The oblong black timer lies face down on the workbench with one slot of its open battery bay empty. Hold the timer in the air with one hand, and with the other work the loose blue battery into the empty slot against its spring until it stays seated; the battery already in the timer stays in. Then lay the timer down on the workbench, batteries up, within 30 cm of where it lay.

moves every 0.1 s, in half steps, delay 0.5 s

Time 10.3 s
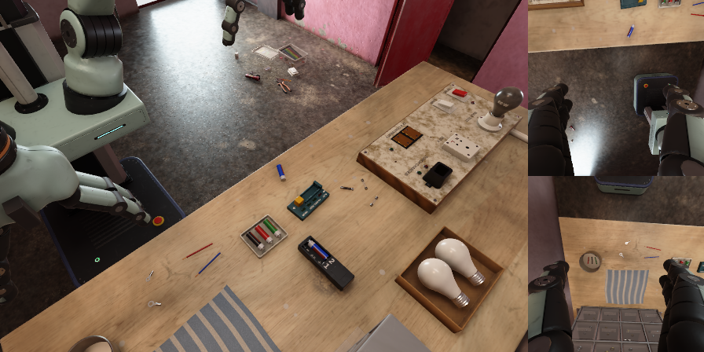C552 R435596294500600500575500566152t500408677i515590678m485590678e357532335 L497576414500600500425500433152t500592677i515409678m485409678e422511462

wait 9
R502500501500502500500 L501502496
R509506505504514499500t500504500i500497500m500497500 L504512480498500499500t500496500i500504500m500504500
R517514512511528499500t500507500i500493500m500493500 L510528457497500497500t500493500i500508500m500508500
R528524516517544499500t500510500i500490500m500490500 L515546429494500494500t500490500i500510500m500510500
R537530521522556499500t500510500i500490500m500490500 L520556410492500493500t500490500i500510500m500510500
R540530526524562498500t500509500i500490500m500490500 L522562402492500493500t500491500i500510500m500510500
R540530526524564498500t500507500i500490500m500490500 L523564400491500490500t500493500i500510500m500510500
R538530525524564498500t500506499i500490499m500490499 L523562400491500490500t500494500i500511500m500511500
R540532526524564498500t500506499i500490499m500490499 L523562400490500492500t500494500i500511500m500511500
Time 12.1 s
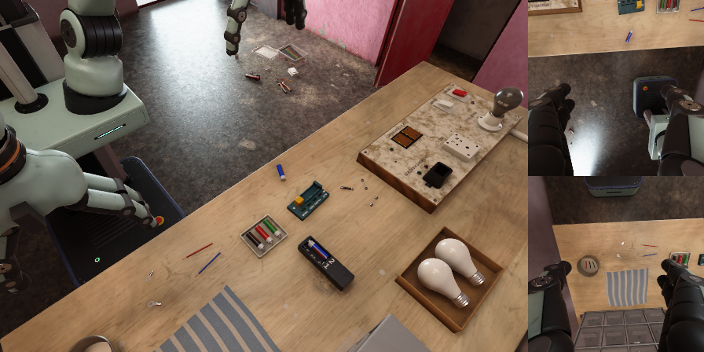C552 R438598296501600505584497555149t500414677i515585679m485585679e358534335 L499580407501600498425500433148t500587677i515416678m485416678e424511460

R540532526524564498500t500506500i500489500m500489500 L523562400488500492500t500493500i500511500m500511500
R539530528524564498500t500507500i500489500m500489500 L523564400489500490500t500493500i500511500m500511500
R537528527522564497500t500508500i500489500m500489500 L523562400489500490500t500492500i500511500m500511500
R537532527522564497500t500509500i500489500m500489500 L523562400491500490500t500492500i500511500m500511500
R534538524522558497500t500509500i500488500m500488500 L523564400491500490500t500491500i500512498m500512498
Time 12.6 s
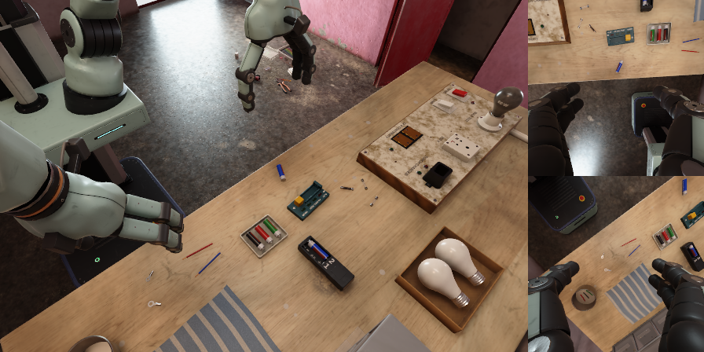C552 R449607303510597524599490498119t500427677i515568678m485568678e364542331 L505597381508599492425500433119t500574677i515432678m485432678e434516449

R529544520518550498500t500509500i500488500m500488500 L523564400489500490500t500491500i500512493m500512493
R518552515511532497500t500509500i500495500m500495500e503496511 L523562400489500490500t500491500i500512488m500512488
R508554507505516497500t500509500i500495500m500495500 L524562405491500490500t500491500i500510485m500510485
R502540501t500509500i500497500m500497500 L524566415492500493500t500491497i500504492m500504492
R500520500t500505500 L522566429494500494500t500490492i500502494m500502494e526554454
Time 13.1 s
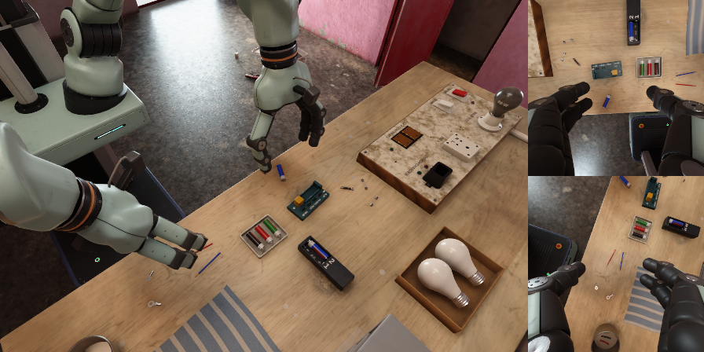C552 R460615311529590532580496441092t500438677i515553678m485553678e363541332 L511614354514598484425500433092t500562677i515448678m485448678e443525433

R499506502t500508499i500493499m500493499 L519560456495500496500t500490488e523546470
Rt500501500i500499500m500499500 L515550475t500490485i500501498m500501498
Rt500503500 L510532491t500489495i500505498m500505498
Rt500502500 L505514497499500497500t500502501i500500499m500500499
Rt500502500 Lt500501498i500499500m500499500
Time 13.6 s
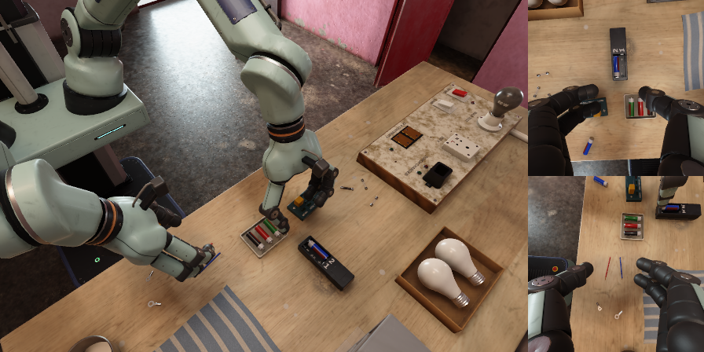C552 R463627313536587532566500425069t500451677i515543678m485543678e364541333 L517632329521595477425500433062t500548676i515464663m485464663e450539415

L500500500
hold
Lt500499498
L501500498
L504510493
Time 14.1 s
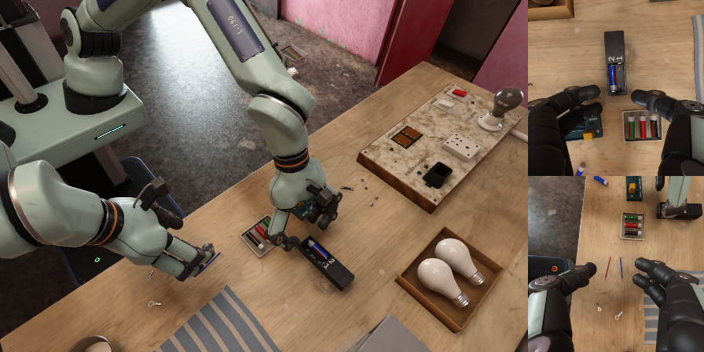C552 R463628313537587532566500425062t500456676i515541678m485541678e364541333 L520641325522594476425500433048t500537665i515467660m485467660e454547409

L509522486
L512538483
L513544481
L511542485
L508530490
L504514495
